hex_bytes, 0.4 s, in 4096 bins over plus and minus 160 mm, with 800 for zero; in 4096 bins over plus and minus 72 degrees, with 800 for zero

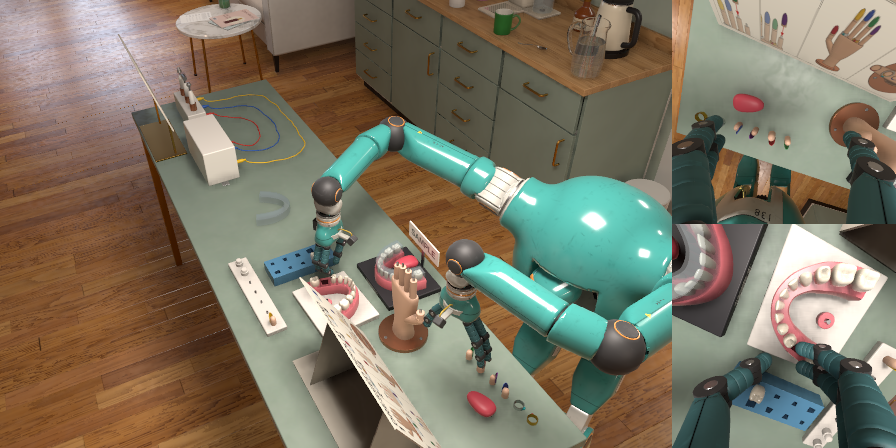R -59 1122 1213, 0 100 0, -56 0 -83, 25, tips 0 -22 146, 12 21 147, -12 20 147. L 210 1049 887, 0 100 0, -70 0 71, 126, tips 0 75 145, 12 -74 147, -12 -74 147. Base. Camera 2039, -3 63 78, 100 4 0

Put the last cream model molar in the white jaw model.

6457387B27FB803CD4C85800800800800800800800800800800800800800800800000800800800800800800800800800800800800
